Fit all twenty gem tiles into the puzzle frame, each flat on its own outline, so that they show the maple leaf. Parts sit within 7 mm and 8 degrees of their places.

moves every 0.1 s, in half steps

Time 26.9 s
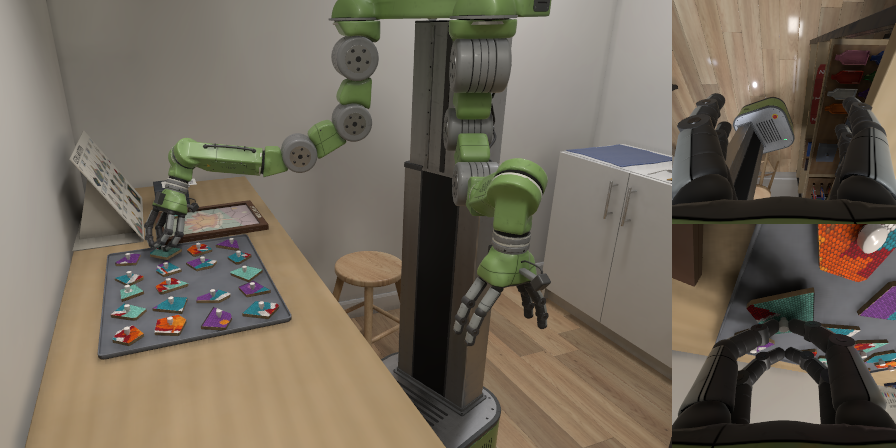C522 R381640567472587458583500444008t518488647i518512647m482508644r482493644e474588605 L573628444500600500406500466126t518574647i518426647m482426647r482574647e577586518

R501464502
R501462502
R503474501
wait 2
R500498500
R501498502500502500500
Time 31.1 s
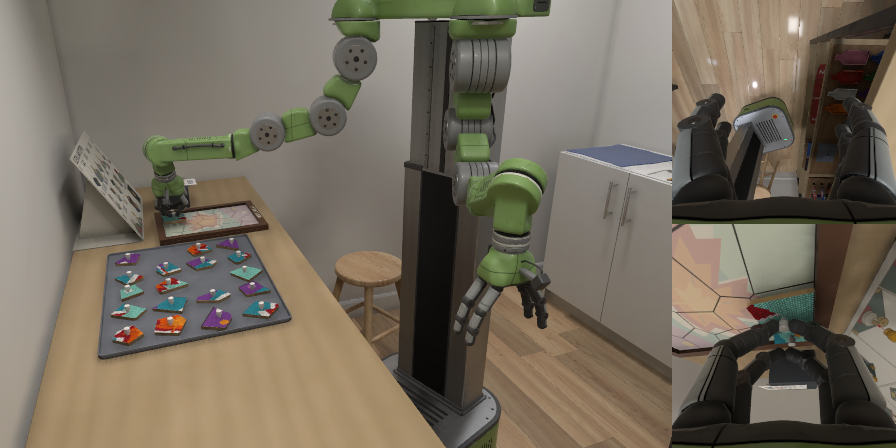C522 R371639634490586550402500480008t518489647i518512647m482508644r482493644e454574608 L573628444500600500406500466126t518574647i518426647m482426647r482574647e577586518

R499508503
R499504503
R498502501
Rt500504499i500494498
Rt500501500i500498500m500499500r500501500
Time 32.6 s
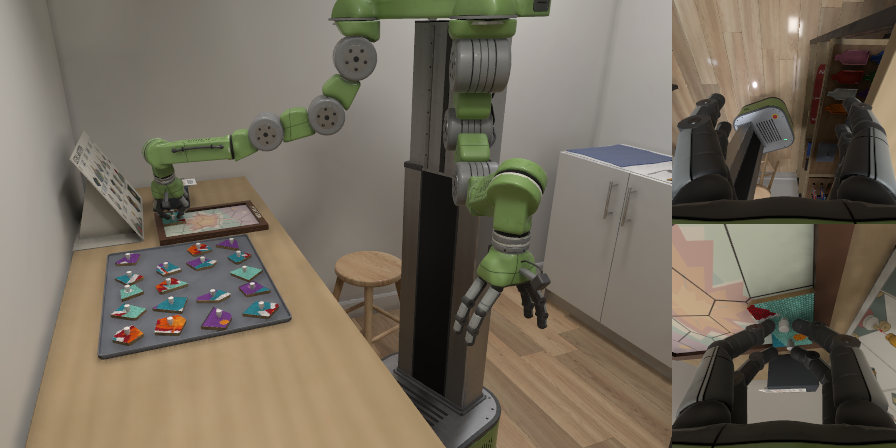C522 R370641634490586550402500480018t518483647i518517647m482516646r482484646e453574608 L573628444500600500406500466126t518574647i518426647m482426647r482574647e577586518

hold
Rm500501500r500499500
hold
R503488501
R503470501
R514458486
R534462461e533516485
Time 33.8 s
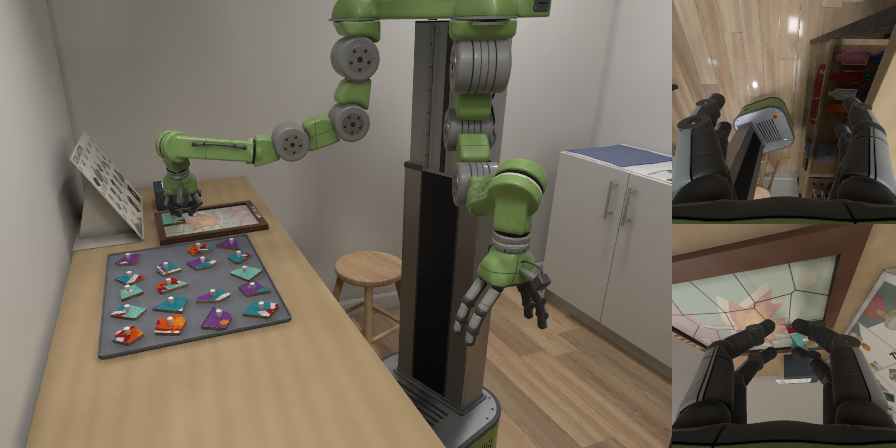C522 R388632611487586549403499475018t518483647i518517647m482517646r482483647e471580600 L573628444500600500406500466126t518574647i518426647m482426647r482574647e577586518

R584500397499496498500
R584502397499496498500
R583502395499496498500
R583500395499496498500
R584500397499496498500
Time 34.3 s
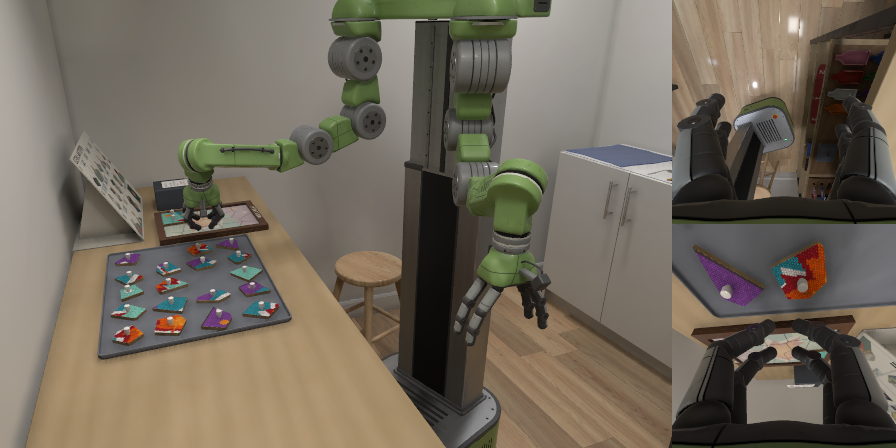C522 R409632584485586548404499471018t518483647i518517647m482517646r482483647e485580594 L573628444500600500406500466126t518574647i518426647m482426647r482574647e577586518

R584502397499496498500
R584502397499494498500
R580502399
R579504403499496498500
R572506411499496498500e513488462
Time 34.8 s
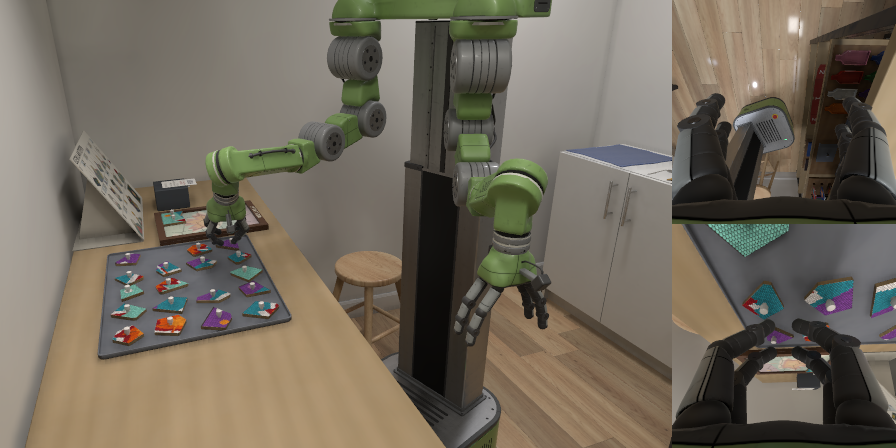C522 R430632558483586548406500467018t518483647i518517647m482517646r482483647e492576586 L573628444500600500406500466126t518574647i518426647m482426647r482574647e577586518

R562510423499496498500e509492464
R548514442e507496469
R534518461497498499500
R520516479
R510508492
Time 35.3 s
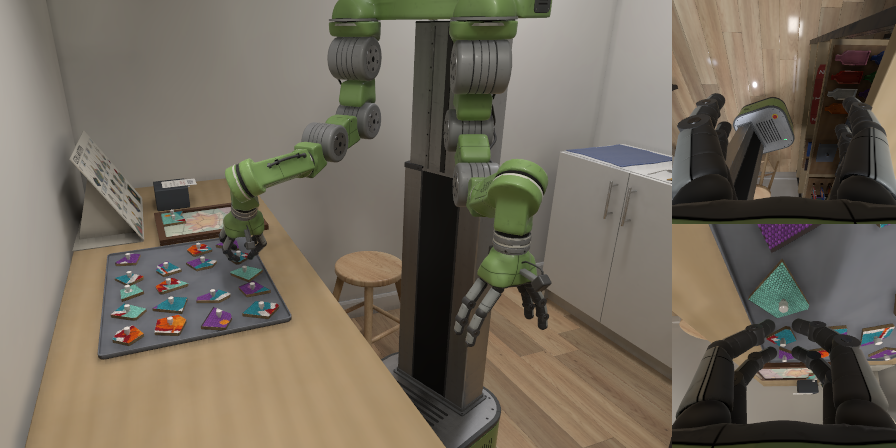C522 R441636544482586547407500464018t518483647i518517647m482517646r482483647e494576580 L573628444500600500406500466126t518574647i518426647m482426647r482574647e577586518

R502500499500500500500
hold
hold
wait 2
R500500504
hold
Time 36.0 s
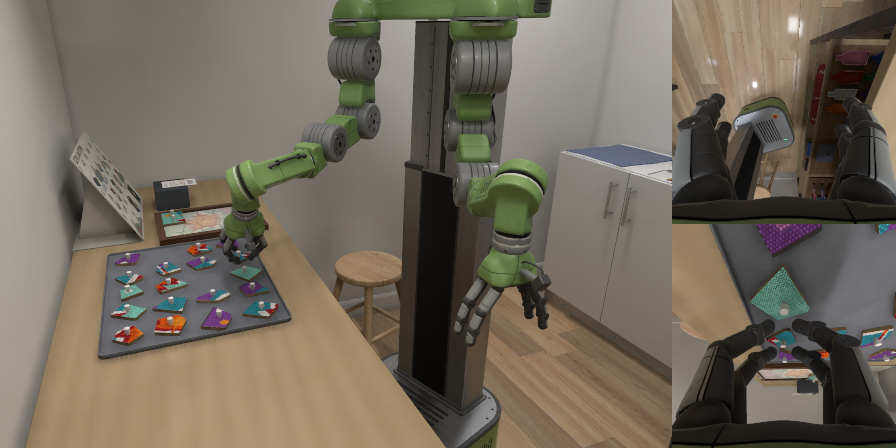C522 R441636543482586547407500464018t518483647i518517647m482517646r482483647e494575579 L573628444500600500406500466126t518574647i518426647m482426647r482574647e577586518

R499500503
R499500503
hold
R501502502
R501514502
R499524503
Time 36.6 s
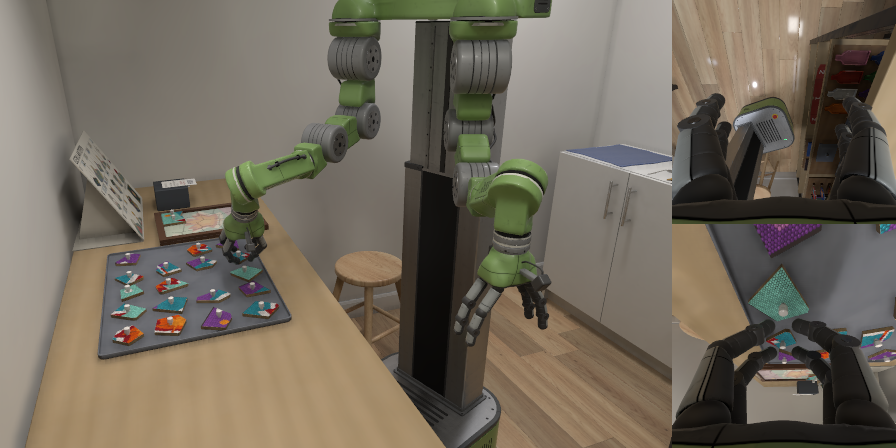C522 R441638543482586547407500464018t518483647i518517647m482517646r482483647e493576579 L573628444500600500406500466126t518574647i518426647m482426647r482574647e577586518

R500526504
R499522503t500503500i500497500m500498500r500503500
R501516502t500505500i500495500m500495500r500505500
R501508502t500505500i500495500r500505500
R501502502t500501500i500499500m500499500r500501500
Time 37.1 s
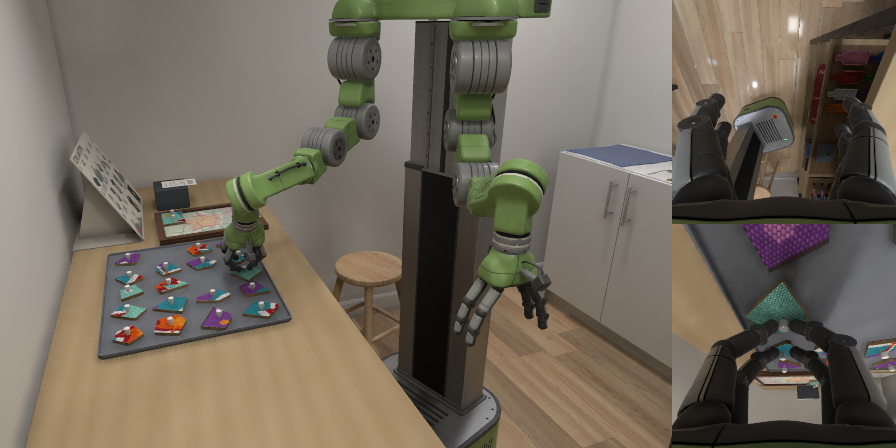C522 R441643543482586547407500464011t518487647i518514647m482514647r482486647e493578579 L573628444500600500406500466126t518574647i518426647m482426647r482574647e577586518

Rt500504498i500494498m500495498r500506498
Rt500505498i500493497m500494498
Rt500505498i500493497r500506498
R501496502
R501490502
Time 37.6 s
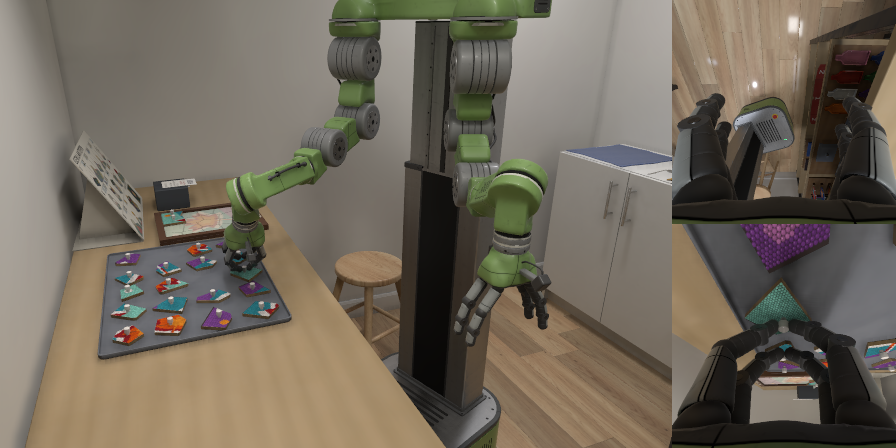C522 R441643543482586547407500464008t518488646i518512646m482508645r482493645e493578579 L573628444500600500406500466126t518574647i518426647m482426647r482574647e577586518

R501480504
R500470504
R501464502
R501464502
R501476502
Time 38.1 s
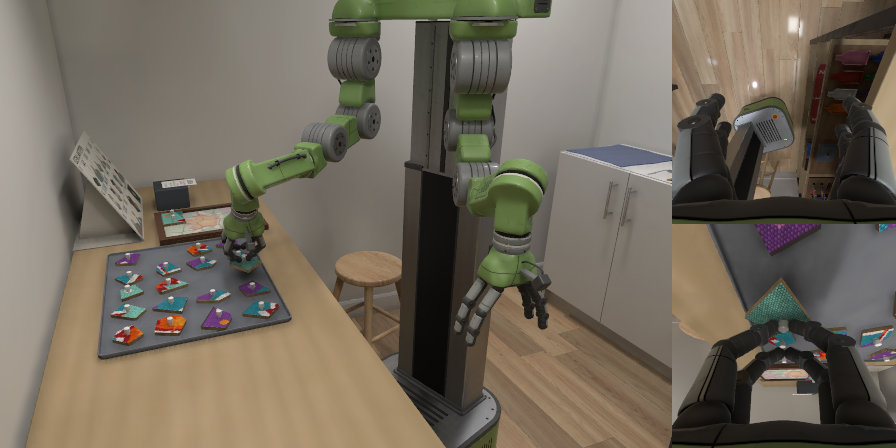C522 R441636544482586547407500464008t518488646i518512646m482508645r482493645e493575579 L573628444500600500406500466126t518574647i518426647m482426647r482574647e577586518

hold
hold
hold
R487488510500488500500
R470480521500476500500
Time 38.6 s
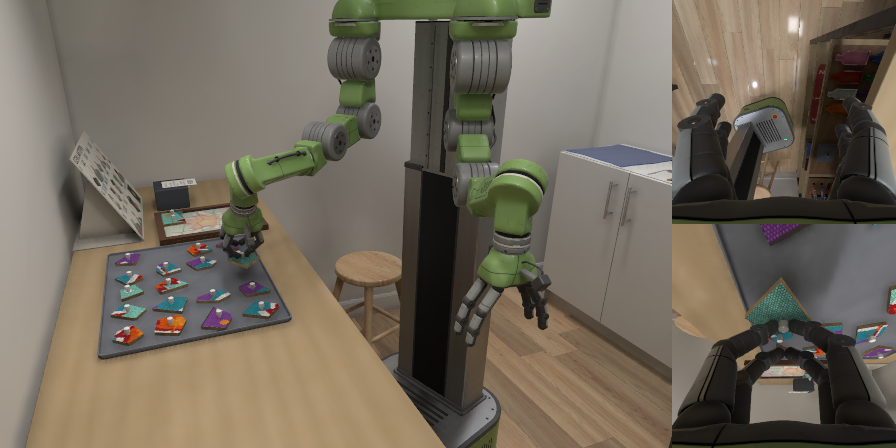C522 R440634544481586546408500461008t518488646i518512646m482508645r482493645e494575580 L573628444500600500406500466126t518574647i518426647m482426647r482574647e577586518

R451480535500462500500
R438486544500454500500
R425490554500444500500
R416492560500438500500
R414494565500432500500
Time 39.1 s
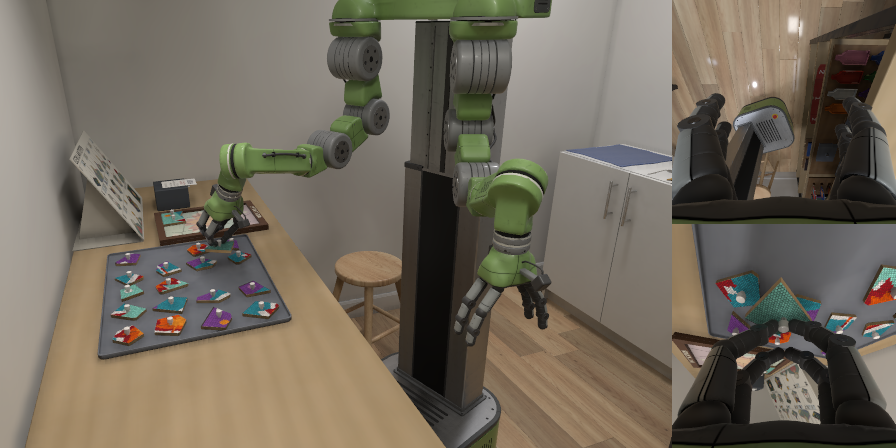C522 R422630555464587534433501426008t518488646i518512646m482508645r482493645e496583591 L573628444500600500406500466126t518574647i518426647m482426647r482574647e577586518

R417498566501430502500
R422500568501430502500
R424498569501432502500
R428498572501432502500
R432498573501432502500
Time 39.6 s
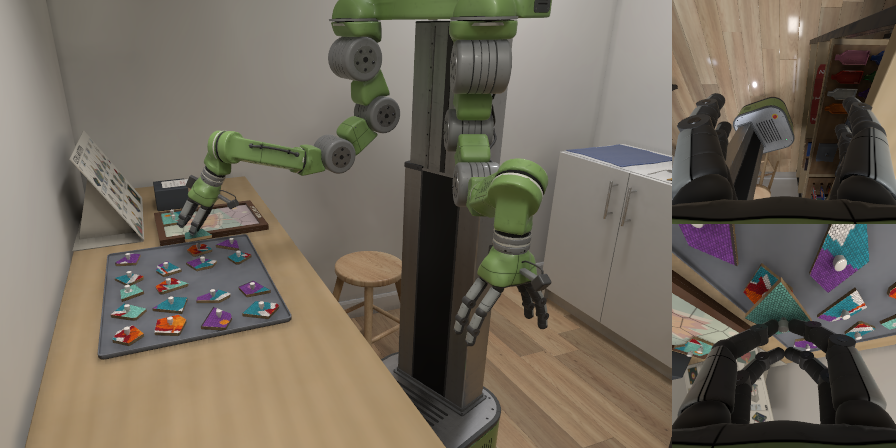C522 R399630574451587504494501400008t518488646i518512646m482508645r482493645e499589603 L573628444500600500406500466126t518574647i518426647m482426647r482574647e577586518

R437502573500430500500
R439500574500430500500
R445500576501432502500
R447498577501432502500
R452500580501432502500
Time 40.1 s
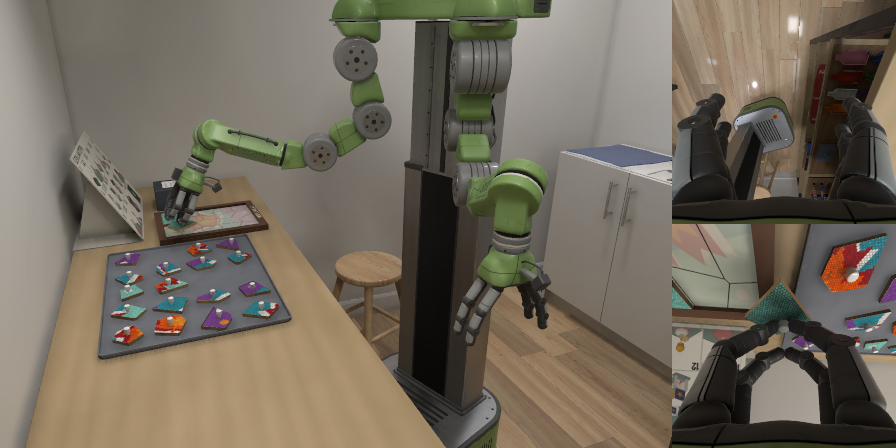C522 R384630592458587474553501415008t518488646i518512646m482508645r482493645e489589610 L573628444500600500406500466126t518574647i518426647m482426647r482574647e577586518

R456500583501432502500
R463504580501434502500
R468506576500440500500
R476514564500448500500
R483518550501458502500
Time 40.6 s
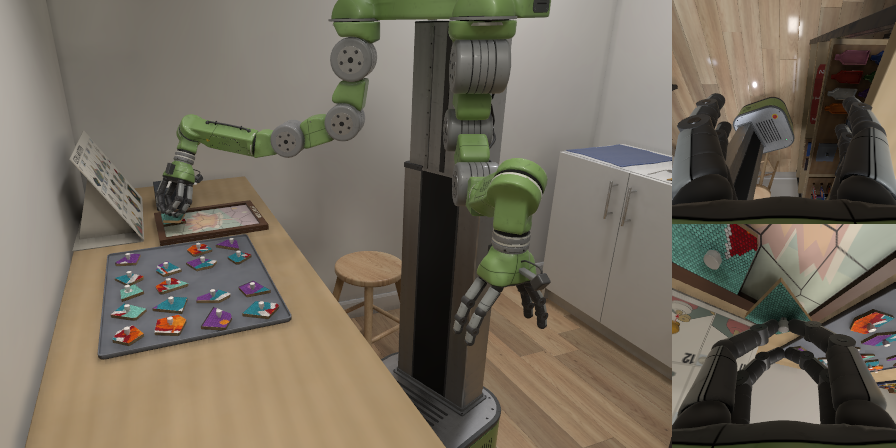C522 R376632609475587457587500451008t518488646i518512646m482508645r482493645e468582621 L572628444500600500406500466126t518574647i518426647m482426647r482574647e577586518

R492524529501472502500
R498526512503486501500
R503518501
hold
hold
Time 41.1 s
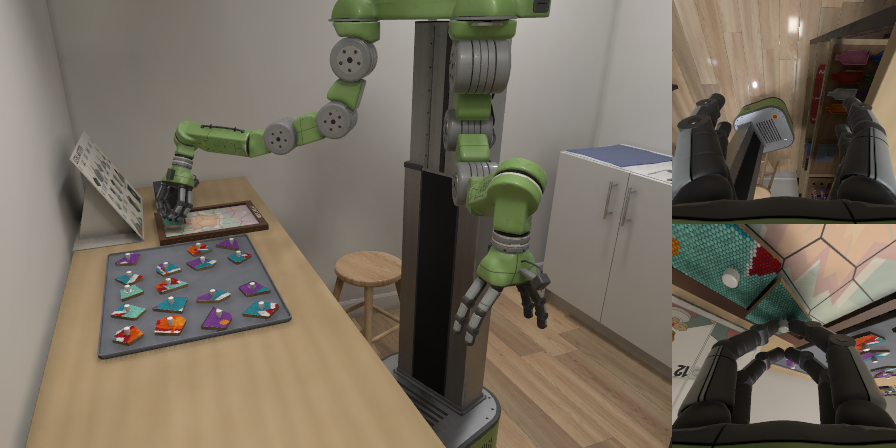C522 R375638613481587454593501463008t518488646i518512646m482508645r482493645e462580624 L572628444500600500406500466126t518574647i518426647m482426647r482574647e577586518

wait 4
R504498499
hold
hold
hold
R503500501
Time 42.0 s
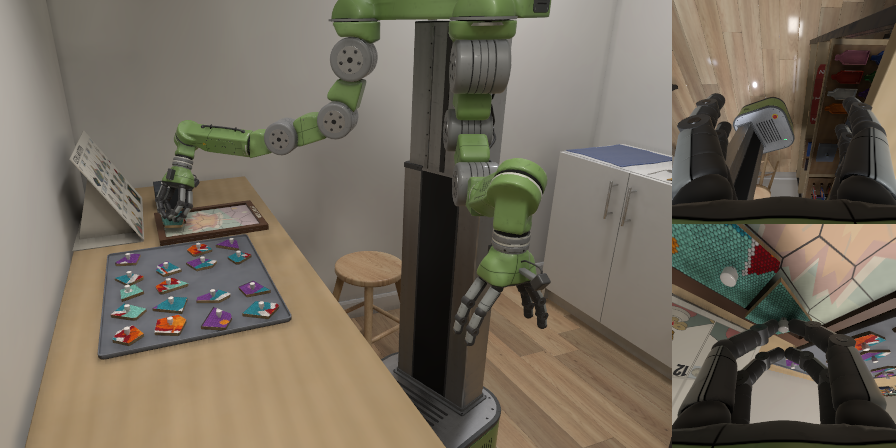C522 R375638613480587454593501463008t518488646i518512646m482508645r482493645e463580623 L573628444500600500406500466126t518574647i518426647m482426647r482574647e577586518

R503502501
R503504501
R502506499
R502508499
R502510499
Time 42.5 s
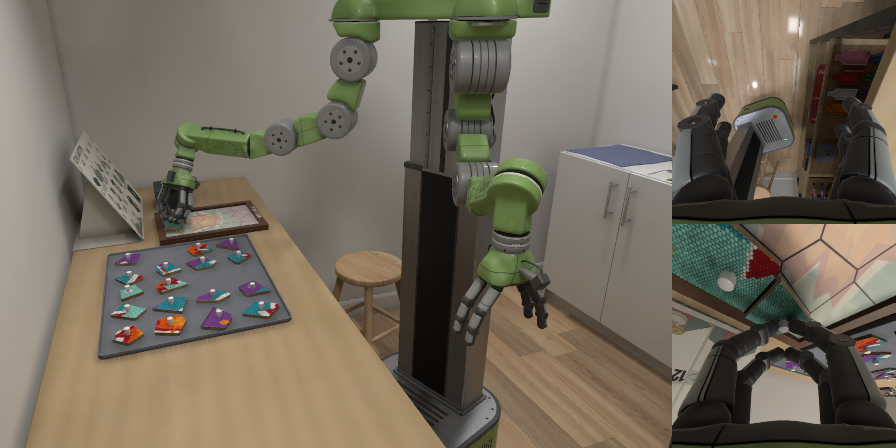C522 R375639613480587454593501463008t518488646i518512646m482508645r482493645e463581623 L572628444500600500406500466126t518574647i518426647m482426647r482574647e577586518

R501508502
R499504503
R499500503
Rt500504499i500496499
R500500500t500501500i500498500r500501500
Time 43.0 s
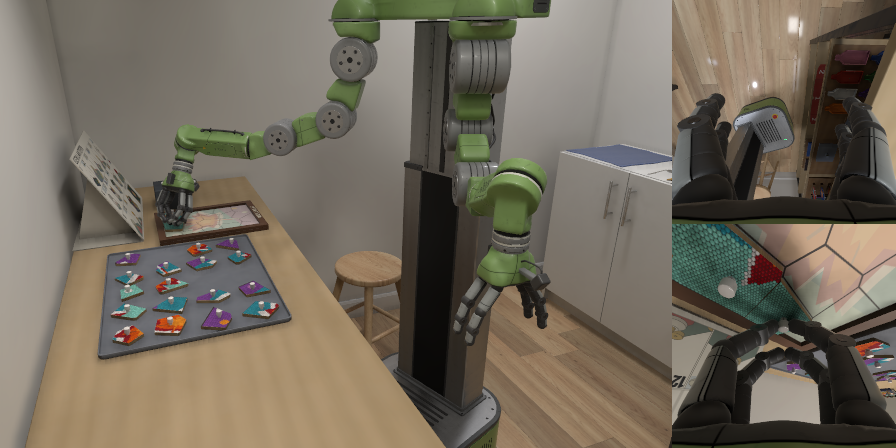C522 R375641613481587454593501463008t518488646i518512646m482508645r482493645e462581624 L572628444500600500406500466126t518574647i518426647m482426647r482574647e577586518

Rt500499500i500501500m500501500r500499500
R502500499m500502500r500498500
Rt500498499i500502499m500503500r500497500
Rt500497500i500502500m500503500r500497500
Rt500497500i500503500m500503500r500497500
R503494501m500504501r500495501
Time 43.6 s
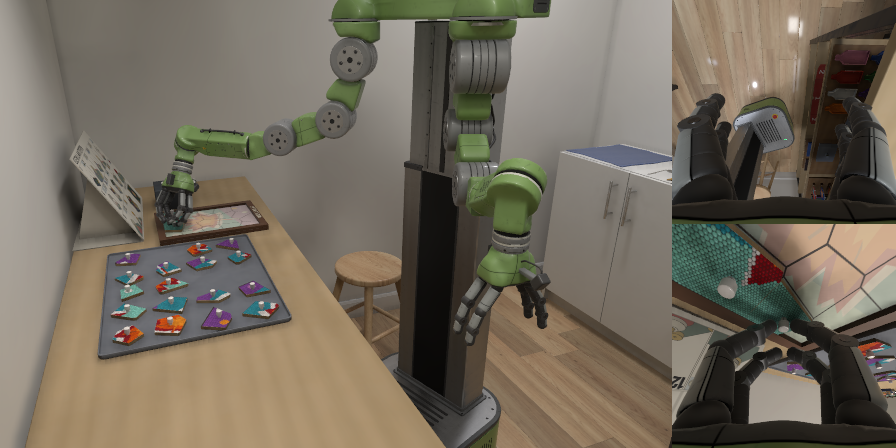C522 R375641613480587454593501463015t518484646i518515646m482511645r482490645e462581624 L572628444500600500406500466126t518574647i518426647m482426647r482574647e577586518

R503478501m500505501r500495501
R505462496m500504501r500495501
R516458470498504501500m500503501r500497501
R528466441498506501500m500502501r500498501
R536478412498508501500
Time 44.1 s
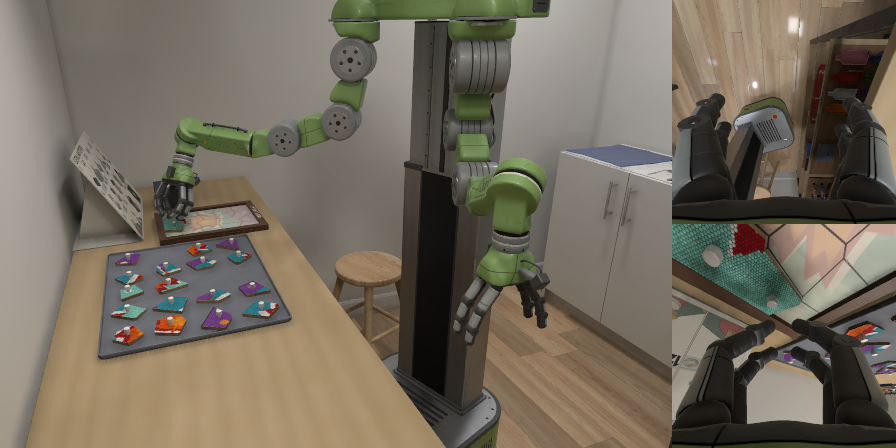C522 R378634607479587455592502461017t518484646i518517646m482516646r482484646e467582621 L572628444500600500406500466126t518574647i518426647m482426647r482574647e577586518

R533486390496510501500e547530455 Le500498500
R520494378496510500500
R503496374496508500500
R493496371496508501500
R492498369496508501500
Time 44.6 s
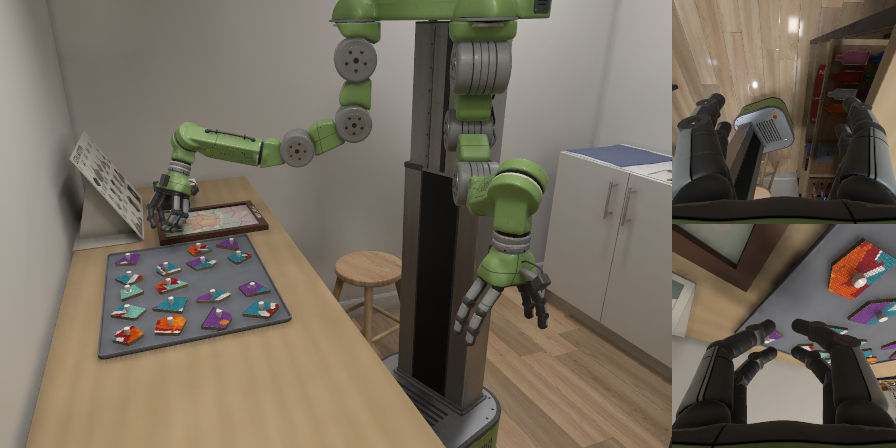C522 R381632575475585455588501453017t518484646i518517646m482516646r482483647e473586609 L573628444500600500406500466126t518574647i518426647m482426647r482574647e577586518

R493500371496508501500
R493500371496508501500
R491500372496508501500
R490498373496506501500
R488498375496506501500
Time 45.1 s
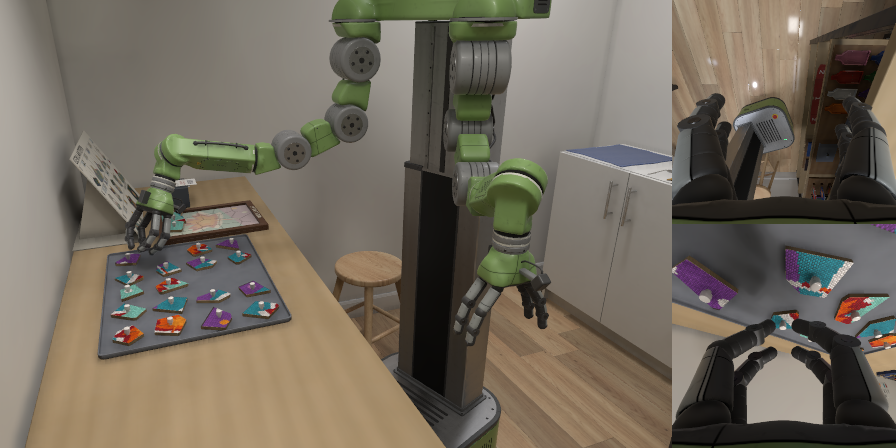C522 R378633545471584455585501447017t518484646i518517646m482516646r482483647e469584596 L573628444500600500406500466126t518574647i518426647m482426647r482574647e577586518

R489498382
R492502400496504501500
R495506418
R498514442
R498516464
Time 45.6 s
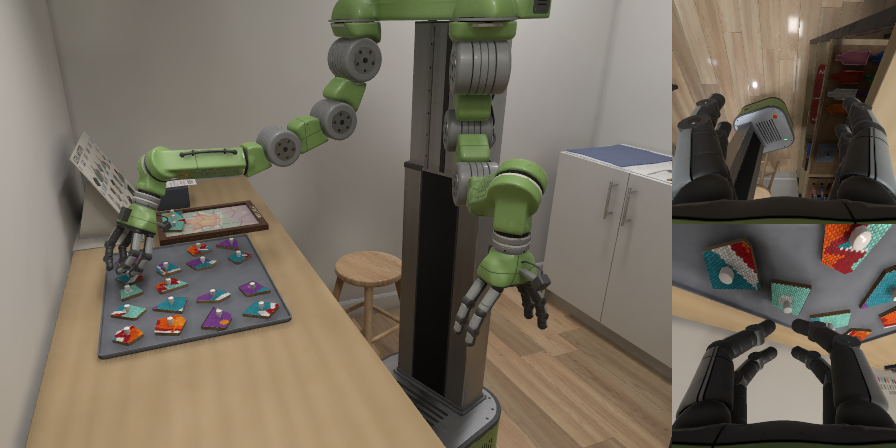C522 R376634517469583454583500445017t518484646i518517646m482516646r482483647e463578583 L573628444500600500406500466126t518574647i518426647m482426647r482574647e577586518

R500512485
hold
R501498502
hold
R501500502
R501514504
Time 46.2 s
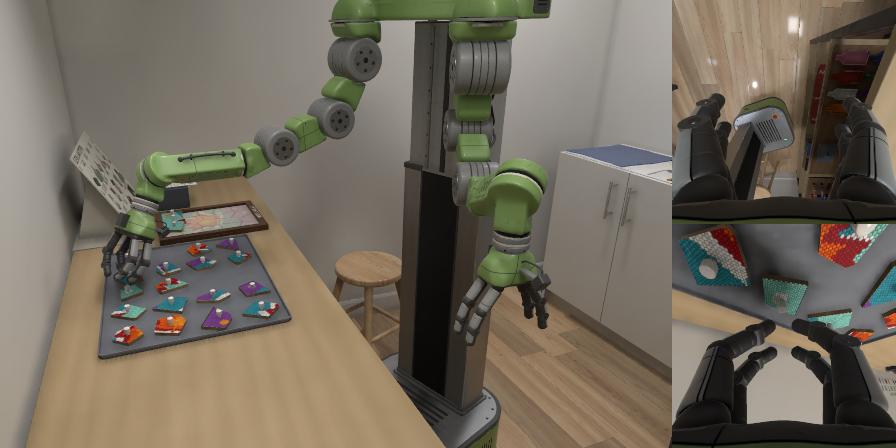C522 R376636514469583453583500445017t518484646i518517646m482516646r482483647e462578581 L573628444500600500406500466126t518574647i518426647m482426647r482574647e577586518

R500524506
R500528506
R501522504t500502500i500498500m500497500r500503500
R503514501t500505500i500496500m500495500r500505500
R502506499i500496500r500505500
